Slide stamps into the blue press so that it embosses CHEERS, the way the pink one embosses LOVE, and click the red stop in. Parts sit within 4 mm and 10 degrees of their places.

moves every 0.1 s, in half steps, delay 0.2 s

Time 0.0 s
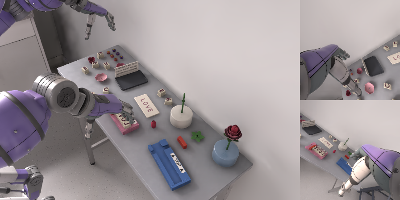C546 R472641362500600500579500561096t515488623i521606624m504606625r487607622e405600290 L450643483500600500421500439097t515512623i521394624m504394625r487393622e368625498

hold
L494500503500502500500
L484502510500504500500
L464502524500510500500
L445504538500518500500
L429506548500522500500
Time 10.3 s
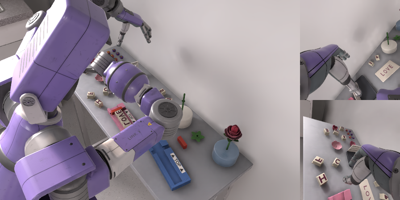C546 R457691456500600499509501600024t515519624i515574625m506543574r490540566e508649378 L484646470500600500404500474097t515512623i521394624m504394625r487393622e397635477

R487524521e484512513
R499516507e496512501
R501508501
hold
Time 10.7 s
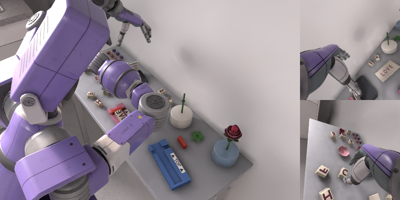C546 R452697463500600500505500600024t515519624i515574625m506543574r490540566e503651382 L484646470500600500404500474097t515512623i521394624m504394625r487393622e397635477

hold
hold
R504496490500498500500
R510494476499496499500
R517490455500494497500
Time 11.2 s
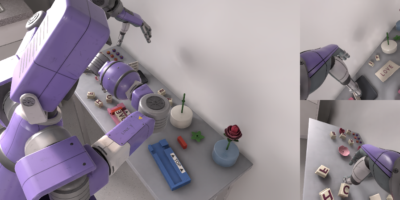C546 R452697462499600500505500600024t515519624i515574625m506543574r490540566e504651382 L484646470500600500404500474097t515512623i521394624m504394625r487393622e397635477

R520488444501492499500
R517494455500492500500
R509502475
R503506492
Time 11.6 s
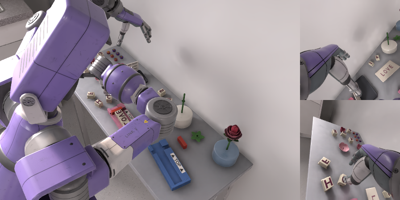C546 R456695453501600501500499600024t515519624i515574625m506543574r490540566e511651375 L484646470500600500404500474097t515512623i521394624m504394625r487393622e397635477

R500508497
R500508500
R500508500
hold
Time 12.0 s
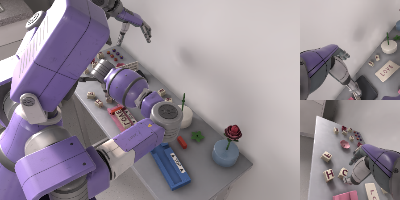C546 R457696451501600500499500600024t515519624i515574625m506543574r490540566e512651374 L484646470500600500404500474097t515512623i521394624m504394625r487393622e397635477

hold
hold
R500508500500498500500t500503500i500498500
R500516500t501507499i501493499m500500498r500500498
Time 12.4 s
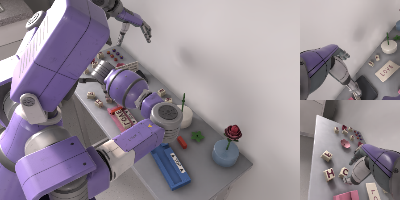C546 R457697451501600500499500600024t515519624i515574625m506543574r490540566e512652374 L484646470500600500404500474097t515512623i521394624m504394625r487393622e397635477

R500524500t500502500i500498500m500501500r501500500
R499528499t500505499i500495499m500500499r500500499
R499524499t499502500i499497500m500500501r500500501
R500516500t500503500
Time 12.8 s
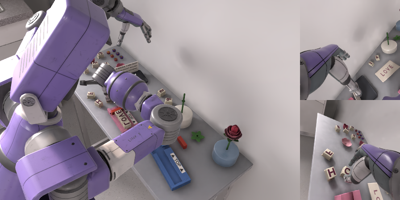C546 R457702451501600500498500600018t515524624i515570625m506544573r490540565e511655373 L484646470500600500404500474097t515512623i521394624m504394625r487393622e397635477

Rt500502501i500498501e501498499
Rt500503500i500497500
Rt500499500i500495500
R500498500t500501500i500498500
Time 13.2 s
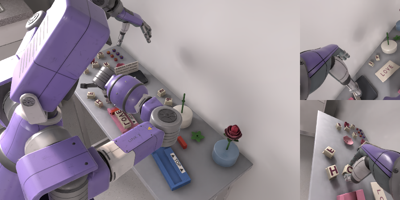C546 R457703451501600500498500600014t515527624i515568626m506543574r490540566e511655373 L484646470500600500404500474097t515512623i521394624m504394625r487393622e397635477

R500488500500496500500t501506499i501494499m500500499r500500499
R500472497500490500500t501512497i501491497m500500497r500500497
R506456486501476501500t501513497i501489497
R513448470500462500500m500500497r500500497
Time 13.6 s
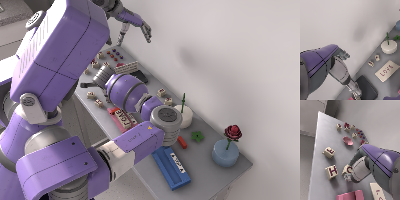C546 R457702451501600500496500600013t515527624i515566626m506543573r490540565e512655373 L484646470500600500404500474097t515512623i521394624m504394625r487393622e397635477

R523454449499450501500i502489497m500500497r500500497
R530464431499444501500m500500497
R535478418499440501500m500500497r500500497e549492421
R537488413500436500500e542500420
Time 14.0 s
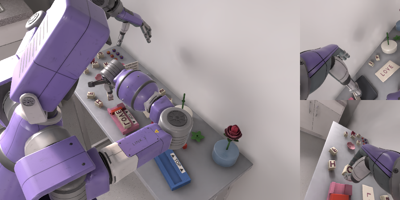C546 R461692441500600500463500593012t515528624i515566625m506544569r490540561e520649363 L484646470500600500404500474097t515512623i521394624m504394625r487393622e397635477

R542496414500436500500m500500497r500501497e535510421
R545500417499436501500e526516429
R549502418499438501500m500500497r500501498
R554502421499438501500
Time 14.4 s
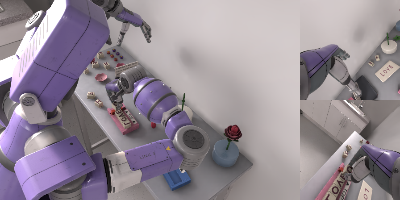C546 R469690426501600501430500571012t515528624i515566625m506544566r490541558e527650350 L484646470500600500404500474097t515512623i521394624m504394625r487393622e397635477

R560502424497436500500
R563502430497436500500m500501499r500501499
R570502434497436500500
R573502440497436500500e504494482
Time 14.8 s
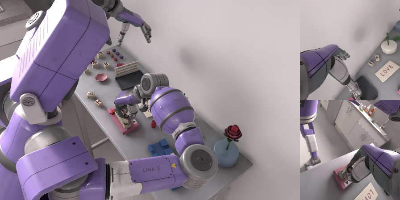C546 R480690410500600501406500533012t515528624i515566625m506544563r490542557e530654338 L484646470500600500404500474097t515512623i521394624m504394625r487393622e397635477

R577502441497436500500
R578502443499436499500
R574508447499440499500
R565514452497448497500e503486494
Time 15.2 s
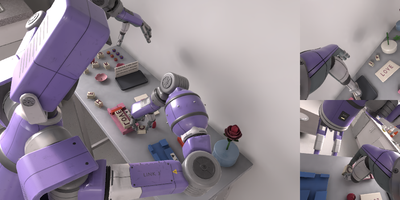C546 R495690398499600501401499488012t515528624i515566625m506545563r490543556e531654333 L484646470500600500404500474097t515512623i521394624m504394625r487393622e397635477

R544516468496464499500e503482497
R523514483499482499500e501486499
R507510496499492499500e500492500
R503506497e501488501
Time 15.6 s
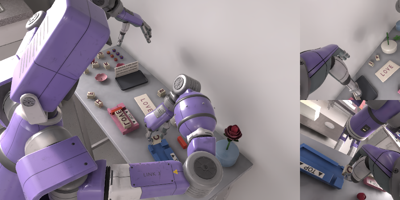C546 R507693389499600501410500457012t515528624i515566625m506545563r490543556e532651332 L484646470500600500404500474097t515512623i521394624m504394625r487393622e397635477

hold
hold
hold
hold
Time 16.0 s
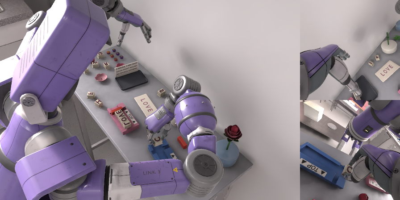C546 R508693389500600500410500456012t515528624i515566625m506545563r490543556e532650332 L484646470500600500404500474097t515512623i521394624m504394625r487393622e397635477

R499502501500502500500
R497504503
R497506503
R497510503501502501500
R499516501
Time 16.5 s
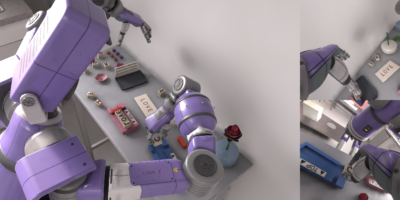C546 R507694389500600500410500456012t515528624i515566625m506545563r490543556e532650332 L484646470500600500404500474097t515512623i521394624m504394625r487393622e397635477

R500522500
R500522500
R500518500
R501510496
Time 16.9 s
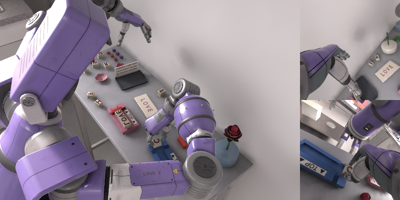C546 R507698390499600500410499457012t515528624i515566625m506545563r490543556e532652332 L484646470500600500404500474097t515512623i521394624m504394625r487393622e397635477

R506508489
R509504480
R512502475
R512500472
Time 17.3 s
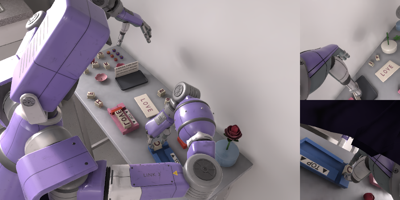C546 R508700387499600501410500457012t515528624i515566625m506545563r490543556e532653329 L484646470500600500404500474097t515512623i521394624m504394625r487393622e397635477

R513500473
R510500479e502492482
R507500487
hold
